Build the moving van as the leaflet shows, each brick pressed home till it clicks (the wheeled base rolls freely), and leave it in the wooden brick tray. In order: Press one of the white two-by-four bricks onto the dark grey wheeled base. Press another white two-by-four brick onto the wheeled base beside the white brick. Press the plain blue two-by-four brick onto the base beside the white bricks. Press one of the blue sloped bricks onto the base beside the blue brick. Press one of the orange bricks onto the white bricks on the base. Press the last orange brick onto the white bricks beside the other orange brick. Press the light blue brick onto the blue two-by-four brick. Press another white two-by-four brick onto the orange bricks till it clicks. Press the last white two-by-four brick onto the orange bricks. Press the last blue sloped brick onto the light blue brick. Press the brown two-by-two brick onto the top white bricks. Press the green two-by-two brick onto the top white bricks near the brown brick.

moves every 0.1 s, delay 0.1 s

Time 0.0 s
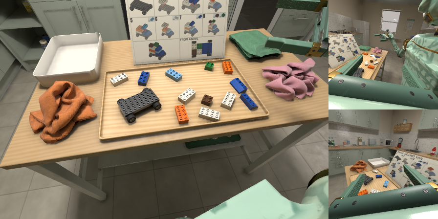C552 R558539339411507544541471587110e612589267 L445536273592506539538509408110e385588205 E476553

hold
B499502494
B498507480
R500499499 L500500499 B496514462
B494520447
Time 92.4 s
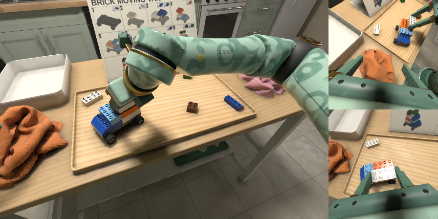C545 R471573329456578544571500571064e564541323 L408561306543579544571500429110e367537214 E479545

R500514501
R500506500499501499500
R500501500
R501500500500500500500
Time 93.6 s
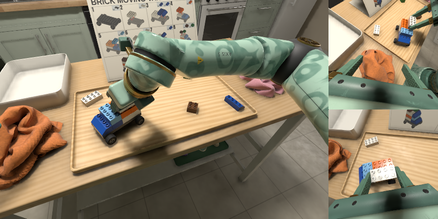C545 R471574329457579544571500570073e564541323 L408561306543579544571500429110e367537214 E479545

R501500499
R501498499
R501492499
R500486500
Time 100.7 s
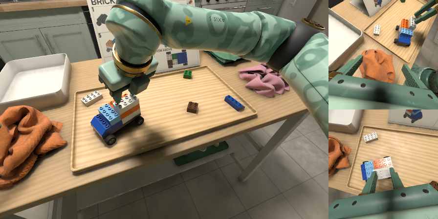C545 R472568328473592528571500571036e557531323 L408561306543579544571500429110e367537214 E479545

R501501499487500488500
R501502499488500488500
R501501499488500488500
R501501498489500489500
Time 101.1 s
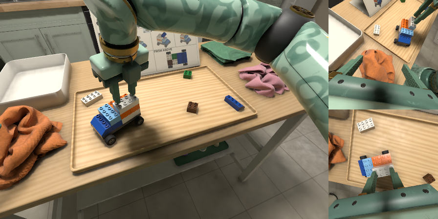C545 R472568327490599510571500571036e549527322 L408561306543579544571500429110e367537214 E479545

R500501499491500491500
R500501499494500494500
R501500499496500496500
hold
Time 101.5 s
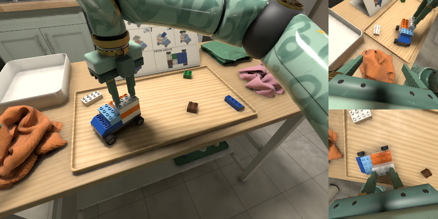C545 R472569327500600500571500571036e544524320 L408561306543579544571500429110e367537214 E479545

hold
R500500500
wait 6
R501502500
R501504500
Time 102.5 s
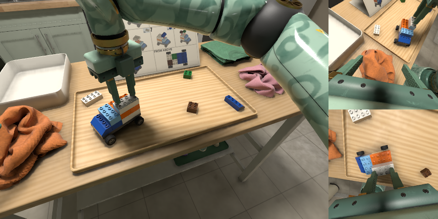C545 R472569327500600500571500571036e544525320 L408561306543579544571500429110e367537214 E479545

R501504500
R500504500
R500504500
R499506500
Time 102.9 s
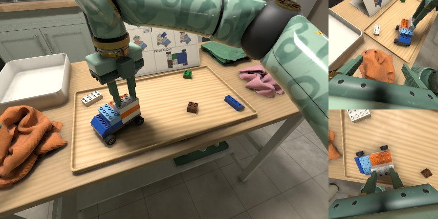C545 R472570328500600500571500571036e544525321 L408561306543579544571500429110e367537214 E479545

R500509500499501499500
R501511499
R502513498
R503515498
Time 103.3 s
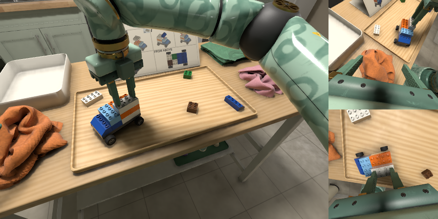C545 R472571328500600500571500570036e544526321 L408561306543579544571500429110e367537214 E479545

R503517498498500498500
R503519498
hold
hold
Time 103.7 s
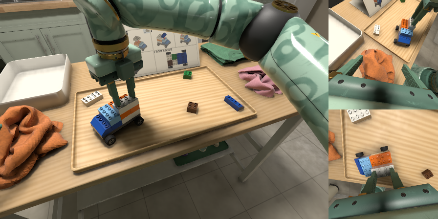C545 R471571328500600501571500570036e543526321 L408561306543579544571500429110e367537214 E479545

R504520498
hold
hold
hold
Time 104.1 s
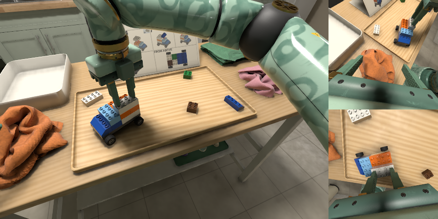C545 R471571328500600501571500570036e544526321 L408561306543579544571500429110e367537214 E479545

R502509499499500499500
R501499499
R500489499
R498482500501500501500
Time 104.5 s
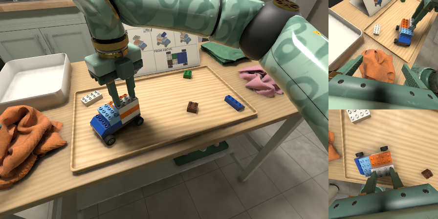C545 R472569327500600500571500570036e543524320 L408561306543579544571500429110e367537213 E479545

R486485508505499505500
R472496518509498509500
R460507526513498513500
R455513530515497516540
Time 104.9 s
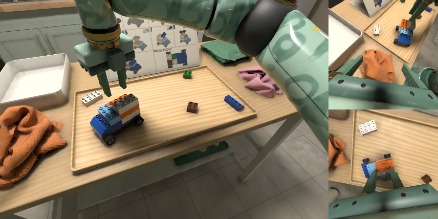C545 R462567334489599511570500572036e539525319 L408561306543579544571500429110e367537214 E479545

R453517530516497517540
R455520530516497517540
R459521527515498516518e489535499
R466520522513498515500
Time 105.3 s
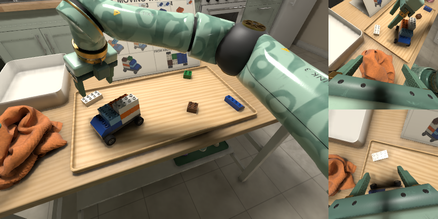C545 R443575346467590530567500575086e533536319 L408561306543579544571500429110e367537214 E479545

R475516516510498512500
R483511511507498508500
R491506506504499505500
R497503502502500502500
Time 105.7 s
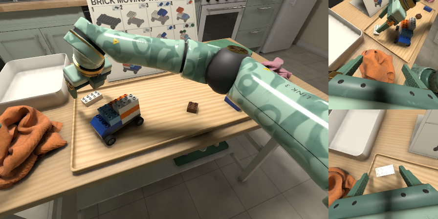C545 R435580351456582538565500576086e531544318 L408561306543579544571500429110e367537214 E479545

R500500500
hold
hold
hold
R497509503500500500486
